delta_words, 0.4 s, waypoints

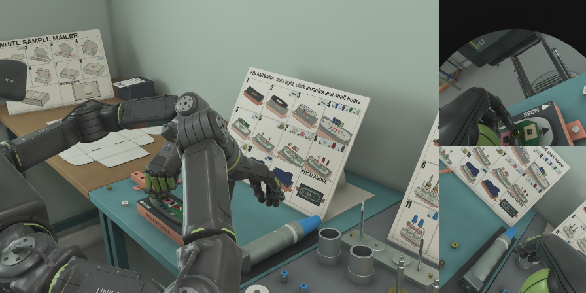R 16 489 825, 0 100 1, 69 -1 73, 96, tips 15 -12 123, 21 106 124, 4 106 125, -13 107 122, -28 104 102. L -169 586 1072, -2 100 -3, 63 3 77, 3, tips 18 -33 107, 18 -57 108, 7 -44 63, -10 -42 56, -22 -42 51. Base. Camera 641, -2 40 92, 100 6 0

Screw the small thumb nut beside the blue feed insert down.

R right 0 tipaway 0t500500500 L left 2 cw 32 close 3t500492496i501508496m500500500r500500500l500500500 B500500500
